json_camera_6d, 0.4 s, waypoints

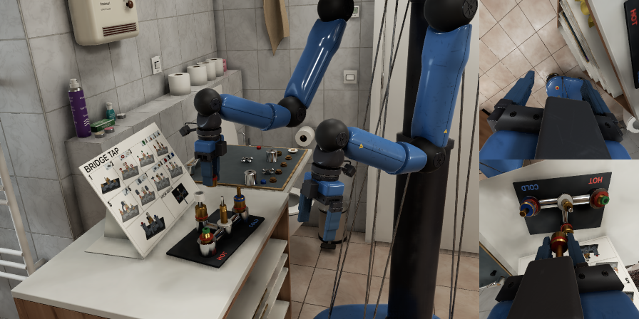R -82 56 1260, 2 95 33, -39 31 -87, 33. L 183 159 1049, -11 96 27, -44 -29 85, 94. Base. Camera 1564, -7 -93 -36
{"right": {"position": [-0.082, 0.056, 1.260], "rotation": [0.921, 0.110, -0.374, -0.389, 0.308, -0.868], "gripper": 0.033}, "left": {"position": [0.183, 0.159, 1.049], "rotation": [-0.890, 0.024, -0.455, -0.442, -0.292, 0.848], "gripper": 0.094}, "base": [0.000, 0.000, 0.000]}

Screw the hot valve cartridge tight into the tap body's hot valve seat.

{"right": {"position": [-0.095, 0.069, 1.146], "rotation": [0.996, -0.085, 0.040, 0.067, 0.349, -0.935], "gripper": 0.021}, "left": {"position": [0.183, 0.159, 1.049], "rotation": [-0.890, 0.024, -0.455, -0.442, -0.293, 0.848], "gripper": 0.094}, "base": [0.000, 0.000, 0.000]}
